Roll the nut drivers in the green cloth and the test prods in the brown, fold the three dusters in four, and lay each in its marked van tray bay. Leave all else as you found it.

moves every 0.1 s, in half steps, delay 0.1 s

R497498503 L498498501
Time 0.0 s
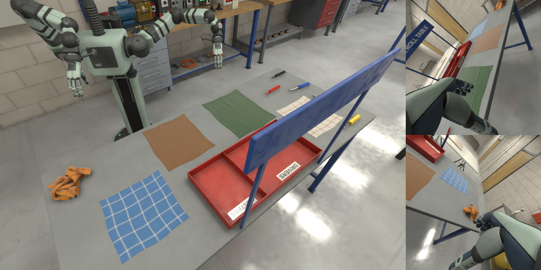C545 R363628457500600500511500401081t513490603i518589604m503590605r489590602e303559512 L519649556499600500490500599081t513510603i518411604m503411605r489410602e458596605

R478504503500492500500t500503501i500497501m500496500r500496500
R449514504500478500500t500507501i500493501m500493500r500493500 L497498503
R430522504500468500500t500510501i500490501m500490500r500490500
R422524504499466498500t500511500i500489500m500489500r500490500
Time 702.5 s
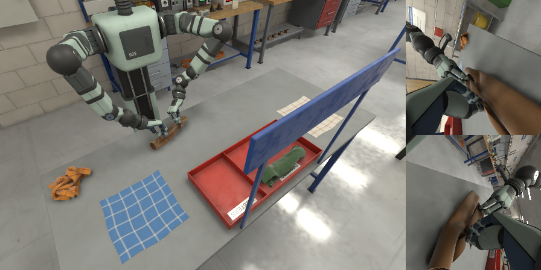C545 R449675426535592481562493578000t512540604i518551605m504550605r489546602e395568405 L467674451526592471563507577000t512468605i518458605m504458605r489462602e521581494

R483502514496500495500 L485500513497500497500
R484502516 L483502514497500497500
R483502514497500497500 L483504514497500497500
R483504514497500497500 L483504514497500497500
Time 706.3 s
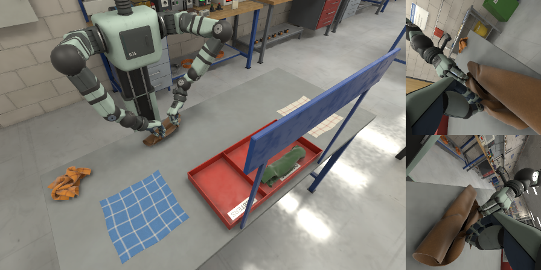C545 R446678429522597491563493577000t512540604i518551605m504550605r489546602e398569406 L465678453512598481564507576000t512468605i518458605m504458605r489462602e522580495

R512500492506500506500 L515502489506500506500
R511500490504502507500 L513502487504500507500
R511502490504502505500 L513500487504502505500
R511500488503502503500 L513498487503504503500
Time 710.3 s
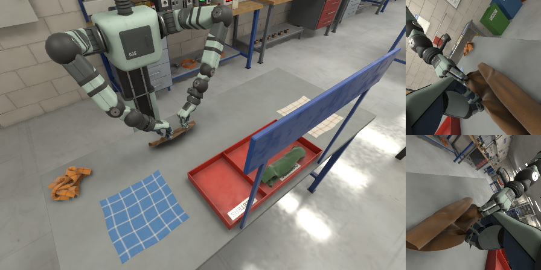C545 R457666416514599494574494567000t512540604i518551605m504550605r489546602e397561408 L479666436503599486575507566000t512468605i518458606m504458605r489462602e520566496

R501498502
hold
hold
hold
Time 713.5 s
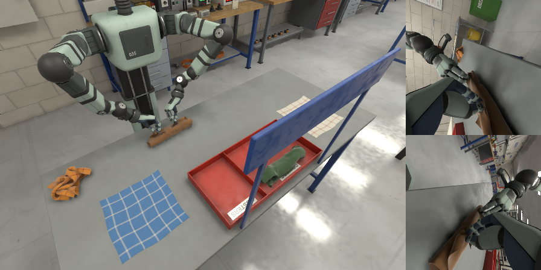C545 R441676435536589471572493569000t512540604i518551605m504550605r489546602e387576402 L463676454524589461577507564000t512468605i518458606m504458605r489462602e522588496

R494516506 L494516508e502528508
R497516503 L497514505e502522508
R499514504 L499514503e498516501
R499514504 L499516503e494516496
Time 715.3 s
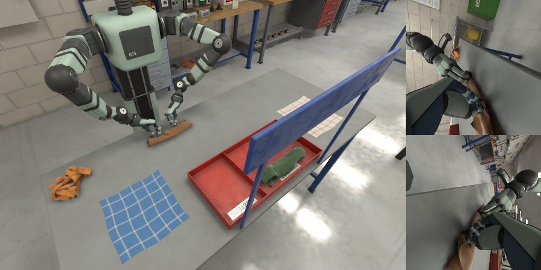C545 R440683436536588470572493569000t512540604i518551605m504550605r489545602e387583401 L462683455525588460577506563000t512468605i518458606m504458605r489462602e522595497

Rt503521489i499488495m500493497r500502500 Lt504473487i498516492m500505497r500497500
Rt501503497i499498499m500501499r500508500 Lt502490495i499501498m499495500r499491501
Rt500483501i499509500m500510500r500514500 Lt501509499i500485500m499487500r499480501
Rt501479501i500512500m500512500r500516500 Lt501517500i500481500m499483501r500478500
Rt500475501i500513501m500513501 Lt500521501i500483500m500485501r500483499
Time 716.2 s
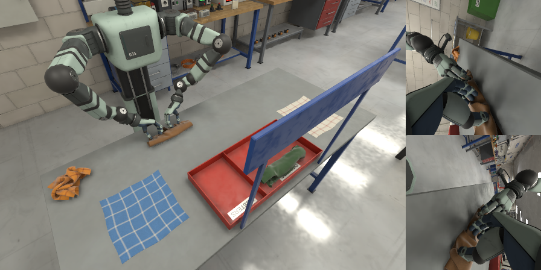C545 R440683436536588470572493569036t513515604i518564605m504564605r489564602e387583401 L462683455525588460577506563037t513485605i518436605m503436606r489436602e522595497

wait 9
R495490504503500503500 L496492508503500503500
R489482506507500508500 L496484514508500506500
R487480506509500510500 L495480516511500507500
R487480506509500510500 L497480516511500509500
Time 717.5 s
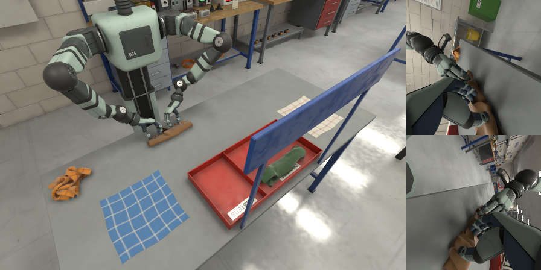C545 R439681436534590472573494569036t513515604i518564605m504564605r489564602e388580402 L461681456523590463577506564037t513486604i518436605m503436606r489436602e522592497

R492478501511500509500 L501478510512500511500
R494476496514500510500 L506476506513500513500
R496474493514500512500 L508474504513500513500
R496474493513500513500 L508474504514500512500
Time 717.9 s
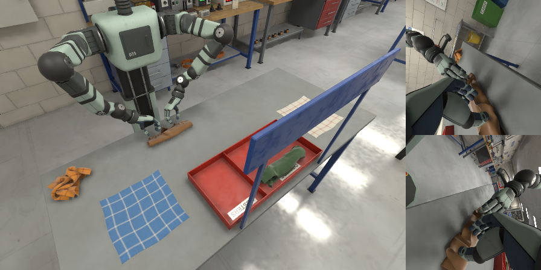C545 R436677436527594480573493568036t513515604i518564605m504564605r489564602e388572403 L461677459516594471576507564037t513486604i518436605m503436606r489436602e523583497

R496474493513500513500 L508476506514500512500
R496476493513500513500 L508476506514500510500
R497484497509500508500 L506484504508500506500
L501494502
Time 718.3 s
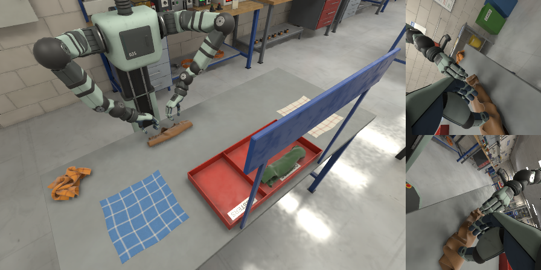C545 R435671435518598490574494567036t513515604i518564605m504564605r489564602e389562405 L463672460507598481575507565037t513486604i518436605m503436606r489436602e523573499

hold
hold
R500498500501512502500t500498500i500502500m500502500r500502500 L503498501503488501500t500501500i500498500m500499500r500498500
R500496500503526503500t500495500i500505500m500505500r500506500 L507496502504476505500t500505500i500495500m500495500r500494500
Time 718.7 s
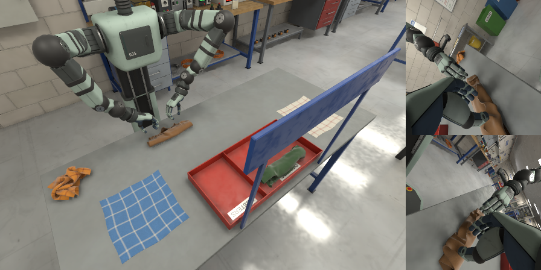C545 R435671434516598491576493565036t513515604i518564605m504564605r489564602e389562405 L464671460507598483573506568037t513486604i518436605m503436606r489436602e523572499

R500494500506532504500t500491500i500509500m500509500r500509500 L509496503506474504500t500508500i500492500m500492500r500491500
R500494500506532504500t500489500i500511500m500511500r500511500e484504497 L509496503506474504500t500511500i500490500m500489500r500489500
R500496500506532504500t500488500i500511500m500511500r500511500 L509496501506472504500t500511500i500489500m500489500r500489500
R498496501506530504500t500488500i500511500m500511500r500511500 L509496501506472504500t500512500i500489500m500489500r500489500e504500505
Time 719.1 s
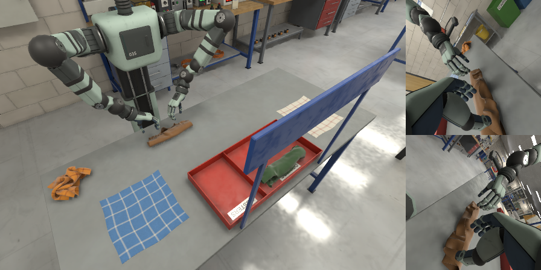C545 R435670434510599493589494544059t513504605i518576605m504575605r489576603e386562404 L466670460506599489557506582058t513496605i518425606m503425606r489424602e524571500

R500496500506530504500t500488499i500508500m500511500r500510499 L509494501506474504500t500512500i500489500m500489500r500489500
R502496499505530503500t500489499i500508500m500511500r500508500 L509496503506474504500t500511499m500489500
R500496500505532503500r500506500 L509496503506474504500i500493499r500494500
R497496499506532504500i500505499r500505500 L509496501504474505500r500496500
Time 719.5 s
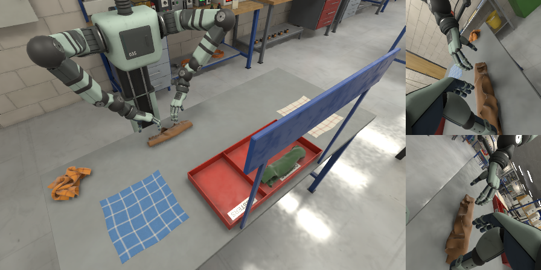C545 R435669434507600495597495525081t513492604i518586605m503587605r489586602e385562404 L468670460504600493542504591081t513509604i518414605m503413606r489414602e524571500

R499496498506530504500 L509496501506472504500r500497500
R500494500504530505500 L509496503506472504500
R500494500504532505500 L509496503506474504500
R501496497506530504500 L509496501506474504500
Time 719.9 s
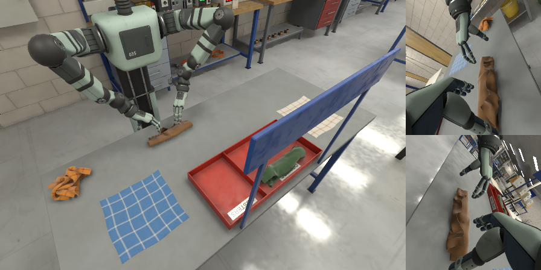C545 R435669433502600498600498502081t513489603i518589604m503589605r489590602e386561405 L470669460501600498522502598081t513510603i518413605m503411606r489410602e522569499

R505500496504530501500 L507498496503472503500
R508502493504532499500 L505502490499472504500
R508504493503532497500 L504504486499472504500
R510504492503530497500 L505506488499470504500
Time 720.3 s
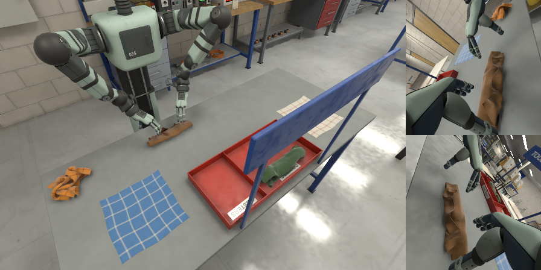C545 R437669432501600501598499478081t513489603i518589604m503589605r489590602e390561406 L471669459498600499501501600081t513510603i518413605m503411606r489410602e519567495

R510504492503530497500 L505506488499470503500
R510502492501530497500 L505504488499472503500
R510502492502532499500 L505504488499472504500
R511504494504532499500 L505504490499472504500
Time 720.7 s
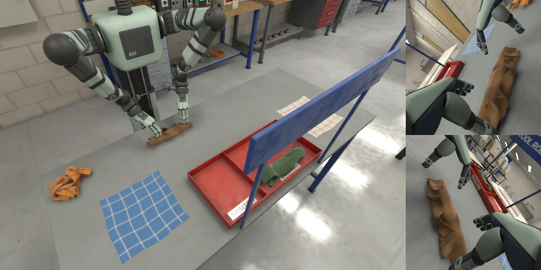C545 R439670430503600504588499453081t513489603i518589604m503589605r489590602e398561408 L473670455495600498477501597081t513510603i518413605m503411606r489410602e511566486

R511504494504532499500 L505506490499470504500
R510502492503532497500 L505504488499470504500
R512502492503532497500 L505504488499470504500
R511504494503532497500 L504504486499470503500
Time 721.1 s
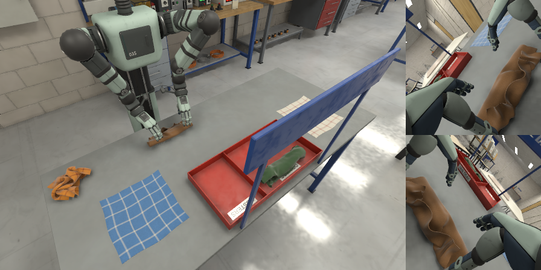C545 R442671428506600506575499433081t513489603i518589604m504589605r489590602e409560413 L475671452493600496456500590081t513510603i518413605m503411606r489410602e504567479

R511504494503532497500 L504504486499472503500
R510502492503530497500 L503504491499472503500
R507500496502518499500 L501502496499482503500
L499500498
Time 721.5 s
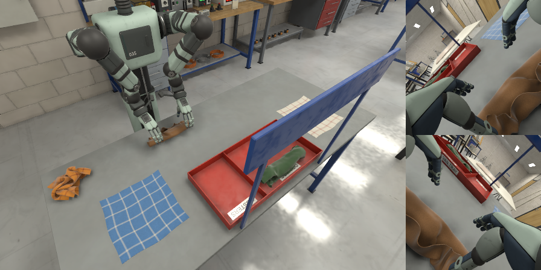C545 R444672426509599506560500420081t513489603i518589604m504589605r489590602e416562417 L475672450492599494440500580081t513510603i518413605m503411606r489410602e498570474

hold
hold
hold
R500498500 L500500500 B499500500
R503498495 L504500494 B496500500
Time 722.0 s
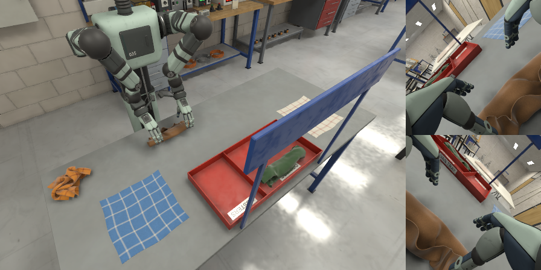C545 R444672426508599506560500420081t513489603i518589604m504589605r489590602e416562418 L475672449492599493440500580081t513510603i518413605m503411606r489410602e498570475

R507498489 L508498491 B493500500
R509498489 L507496489 B491500500
R510498486 L510498486 B489500500
R515498481 L515498481 B487500500
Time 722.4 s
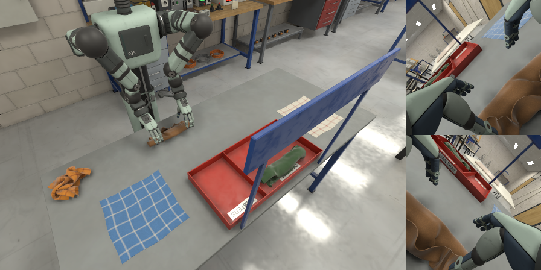C545 R444672426508599506560500420081t513489603i518589604m504589605r489590602e412561420 L476672449492599494440500580081t513510603i518413605m503411606r489410602e499569479

R516498478 L516498478 B486500500
R516498478 L516498478 B485500500
R516500478 L517498475 B485500500
R516500478 L514498479e516504512 B486500501
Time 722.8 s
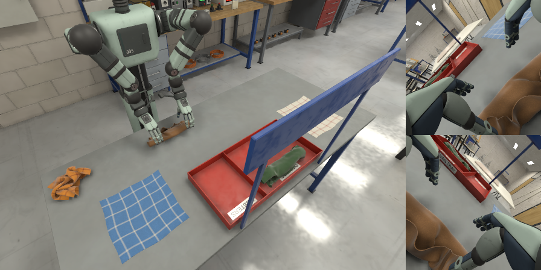C545 R444672426508599506560500420081t513489603i518589604m504589605r489590602e408560423 L476672449492599494440500580081t513510603i518413605m503411606r489410602e498568485

R514498479 L515500481 B487500501
R515498482 L513500481 B488500500
R512500486 L512498484 B490500500
R507500489 L509498489 B492500500
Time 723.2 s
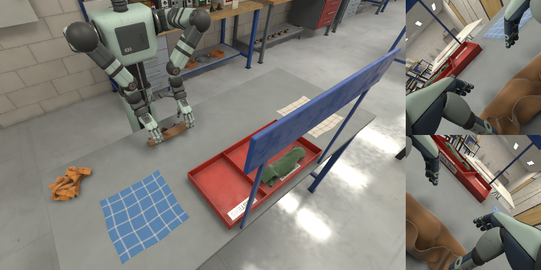C545 R445672426508599506560500420081t513489603i518589604m504589605r489590602e403560427 L476672449491599494440500580081t513510603i518413605m503411606r489410602e497568492

R504498492 L504500494 B495500500
L501500497 B497500500
hold
hold
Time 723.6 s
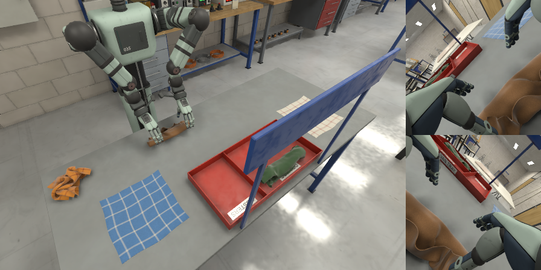C545 R444672426509599506560500420081t513489603i518589604m504589605r489590602e401560429 L476672449492599494440500580081t513510603i518413605m503411606r489410602e496568494

L499498503
hold
hold
R506498492491500492500 L504498492491500492500
R513498481481500487500 L511498482483500487500
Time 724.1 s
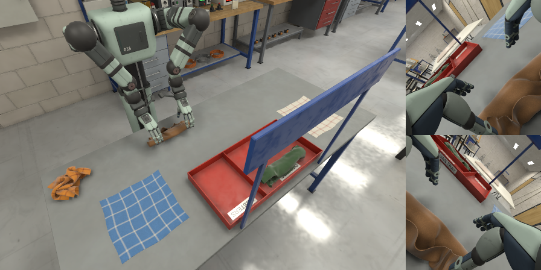C545 R445672426509599506560499420081t513489603i518589604m504589605r489590602e402561428 L476672449492599493440501580081t513510603i518413605m503411606r489410602e495569493

R514500479479500486500 L513498477478500484500
R514500479479502486500 L514498479478500484500
R515502481478502484500 L514498479478500484500
R515502481481500485500 L512498479481500485500
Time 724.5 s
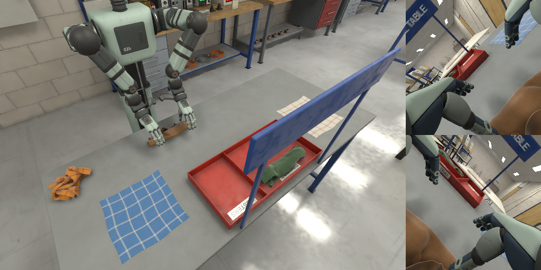C545 R448672421518598492559483421081t513489603i518589604m504589605r489590602e404564429 L479672444502598479441518579081t513510603i518413605m503411606r489410602e493572491

R509508489489500491500 L507506489489500491500
R501516497 L501512497
R501520502 L497514503
R499520504 L497512503
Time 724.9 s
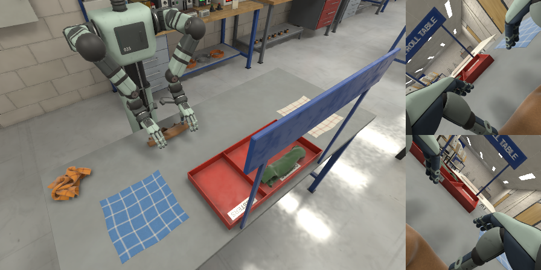C545 R450674417525595483557471423081t513489603i518589604m504589605r489590602e406569429 L481673441509595471443529577081t513510603i518413605m503411606r489410602e492576489

R496512508 L496508506
R492506513 L493504511
R490502514 L490500514
R490500514 L490500516
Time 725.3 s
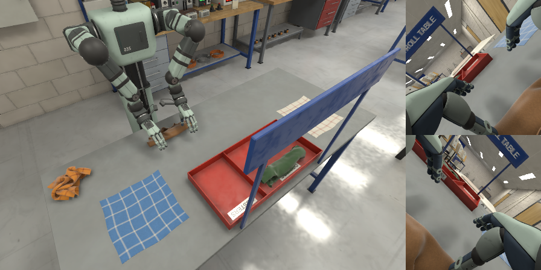C545 R450677419525595483557471423081t513489603i518589604m504589605r489590602e407573429 L481676441509595471443529577081t513510603i518413605m503411606r489410602e491578489

R492500513 L490500514
R492502513 L492500513
R492504513 L492502513
R492506513 L490504514
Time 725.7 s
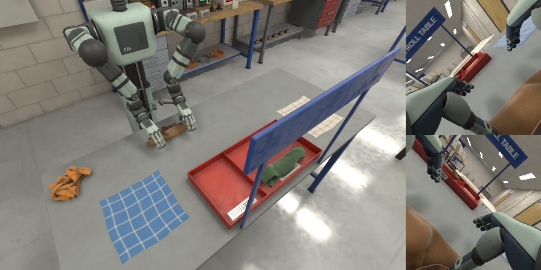C545 R448678421526595483557471423081t513489603i518589604m504589605r489590602e406574428 L479676444509595471443529577081t513510603i518413605m503411606r489410602e492579489

R494506513 L490504514
R493506511 L490504514
R493506511 L490506514
R492504513 L490506514
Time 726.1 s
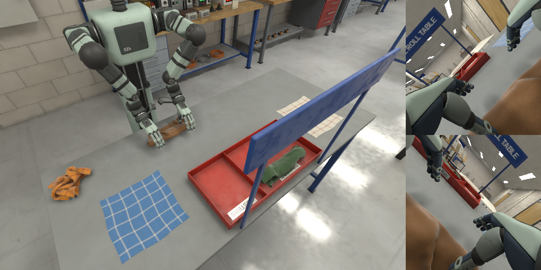C545 R446679423525595483557471423081t513489603i518589604m504589605r489590602e406576428 L477677447509595471443529577081t513510603i518413605m503411606r489410602e492582489

R494504513 L491506511
R493504511 L493506511
R493502511 L495506510
R493502511 L493508511
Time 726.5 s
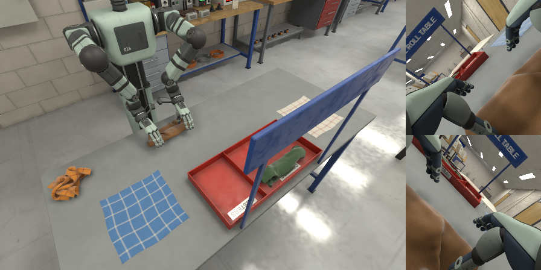C545 R445680425525595483557471423081t513489603i518589604m504589605r489590602e406578427 L476679449509595471443529577081t513510603i518413605m503411606r489410602e493586490

R495504510 L492508509
R495502510 L492506509
R493500511 L491506511
R492500513 L492504513
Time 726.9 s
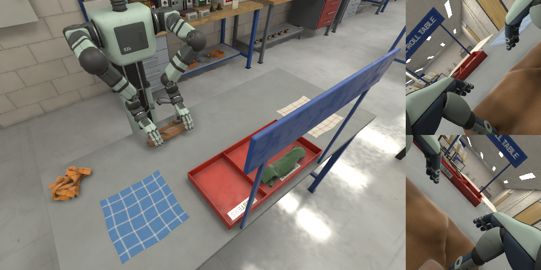C545 R444681427525595483557471423081t513489603i518589604m504589605r489590602e405580426 L475681450509595471443529577081t513510603i518413605m503411606r489410602e493589490

R492500515 L492502513
R490500516 L490502516
R490500516 L487502517
R489500518 L485500518
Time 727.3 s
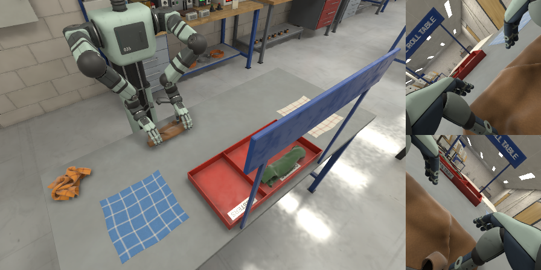C545 R442681429525595483557471423081t513489603i518589604m504589605r489590602e403583425 L473682453509595471443529577081t513510603i518413605m503411606r489410602e494593491

R489498518 L487498519e514542525
R489498518 L487498517e521550533
R489498518 L485498518e524558543
R489498518 L487498519e522562550
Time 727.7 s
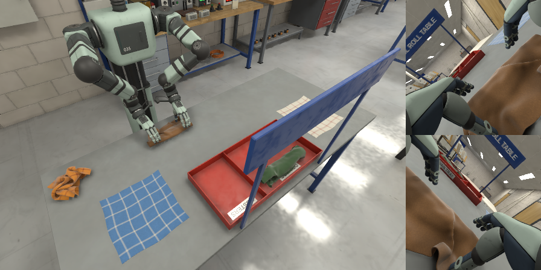C545 R440682433525595483557471423081t513489603i518589604m504589605r489590602e398587422 L471682456509595471443529577081t513510603i518413605m503411606r489410602e498603497

R489500518 L488498521e519558551
R488498516 L489494518e516548549
R492486513 L492484513498498501500e517538551
R494476508 L494474508e519530551
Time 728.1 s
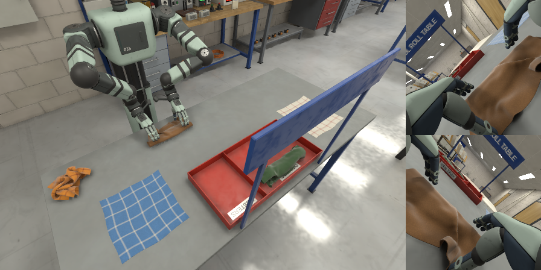C545 R438681436525595483557471423081t513489603i518589604m504589605r489590602e394591421 L468682459509595471443529577081t513510603i518413605m503411606r489410602e502616509

R498470507 L496470506e517522547
R497472505 L495470504e515516539
R497482503 L497480503
hold
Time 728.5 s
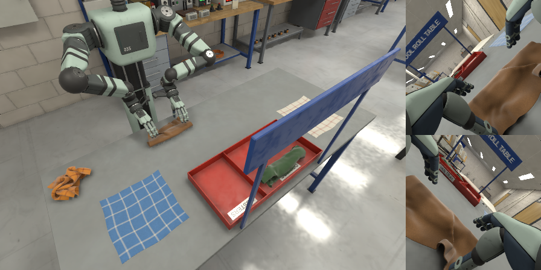C545 R437676437525595483557471423081t513489603i518589604m504589605r489590602e383594417 L468677460509595471443529576081t513510603i518413605m503411606r489410602e506623520

hold
hold
R506496494506500504500t500508502i500497501m500497500r500497500 L504496492508500504500t500493501i500503500m500503499r500503500
R512494484514500510500i500495501m500495500r500495500 L509492482514502510500i500505500m500505499r500505500
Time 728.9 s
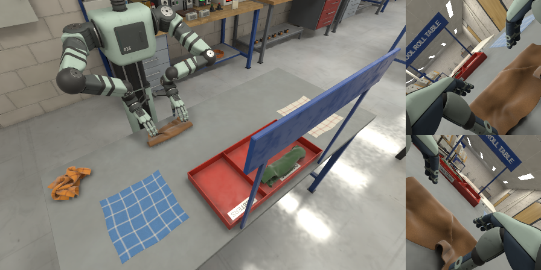C545 R437675437525595483557471423081t513489603i518589604m504589605r489590602e383594417 L468676460509595470443529577081t513510603i518413605m503411606r489410602e506623521

R514494479516500512500m500495500 L514492479516502512500t500494501i500504500m500504500e514472491
R512496479516500512500t500503500i500495500m500495500r500495500e506450500 L514494479516500512500i500500499m500505500r500504500
R510504484514500512500t500507501i500496501m500499500 L510504484516500512500r500503500
R508510491514500512500t500500499i500499500m500499500r500499500 L507510489514500510500i500497498
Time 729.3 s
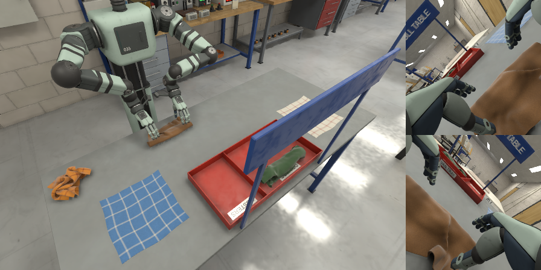C545 R440675432517598495559486420073t513497605i518583605m504583605r489584602e383584416 L471675456500599483441514580072t513503604i517421607m503417605r489416602e509617519

R508516491514500512500t500499500i500499500m500499500r500499500 L506516492514500510500t500496500i500494498m500500501
R508518491514500510500i500500499 L505516490514500510500t500490501i500498499m500502500
R503518497 L503516495t500501500i500495498m500501500
R498516501503500501500m500499500 L502514499i500498499m500500499
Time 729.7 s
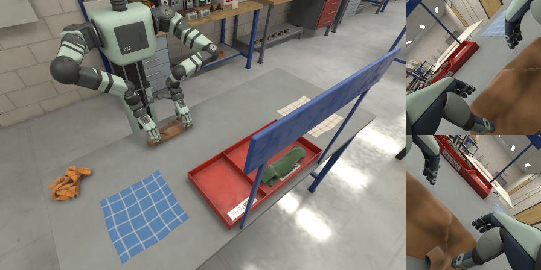C545 R441679430509599505560499420072t513497605i518581605m504583605r489582602e383584416 L472679454492600493441501580065t513498605i517421607m503419605r489417602e509615518

R499516503 L499516503500500500500i500497498m500499500
R499514503 L499514503i500497498
R499508503 L499508503
hold
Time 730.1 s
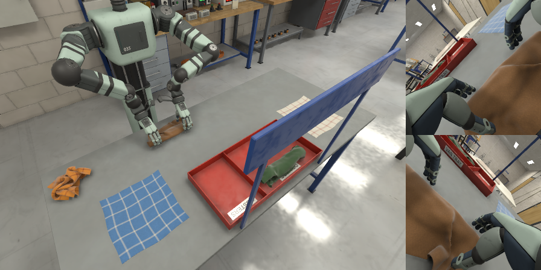C545 R441682431508599506560500420072t513497605i518581605m504582605r489582602e383586417 L472683454492600494441500580071t513503605i517421607m503418605r489417602e510615519

Lt500496501i500494499m500501500
Lt500488501i500498500m500504500
Lt500481501i500504501m500506500
Lt501482500i500507501
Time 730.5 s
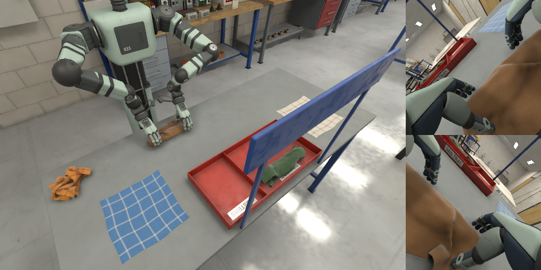C545 R441683431508599506560500420072t513497605i518581605m504582605r489582602e383586417 L472683454492599494441500580068t513499605i517417606m503419605r489417602e510615519

Lt500510499i501498499m500497500
L496498501i501495498m500495500
hold
Li500498499
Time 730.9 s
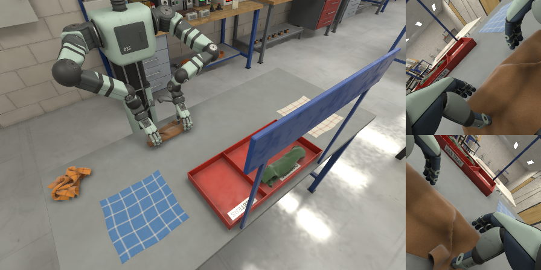C545 R441683431508599506560500420072t513497605i518581605m504582605r489582602e383586417 L472683454492599494441500580064t513496606i518420606m503420605r489417602e510615519

hold
hold
R500500500 L499500503
R500504500 L499502503
R499506503 L501506502501500502500
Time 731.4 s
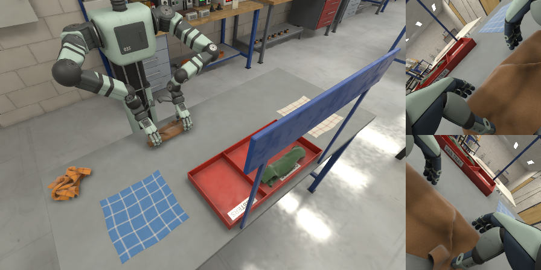C545 R441683430508599506559500420072t513497605i518581605m504582605r489582602e383586417 L472683454492599494441500580072t513503605i518418605m503419605r489417602e510615519

R497506503 L501506502e502506508
R498506501 L499506503e499506504
R498506501502500499500 L499506503
hold
